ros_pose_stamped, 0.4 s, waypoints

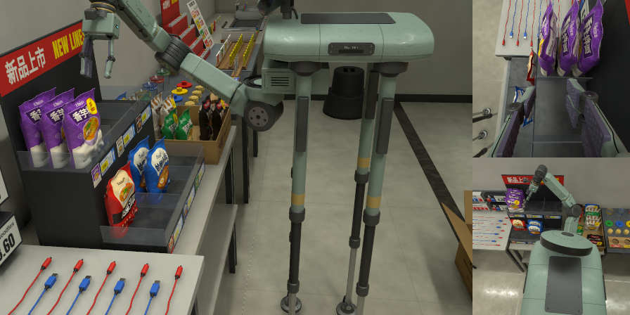R 645 301 1240, 4 50 -86, 100 1 5, 46. Base. Camera 121 1408 1568, 13 -88 -46, -99 -13 -3
pose: {position: {x: 0.6446, y: 0.3007, z: 1.2400}, orientation: {x: -0.673, y: -0.691, z: -0.201, w: 0.169}}
gripper: {position: 0.0456}
base: {forward: 0.0000, left: 0.0000, turn_left: 0.000}

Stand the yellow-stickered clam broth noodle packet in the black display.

pose: {position: {x: 0.6702, y: 0.1631, z: 1.1998}, orientation: {x: -0.677, y: -0.690, z: -0.191, w: 0.172}}
base: {forward: -0.0001, left: -0.0001, turn_left: 0.000}
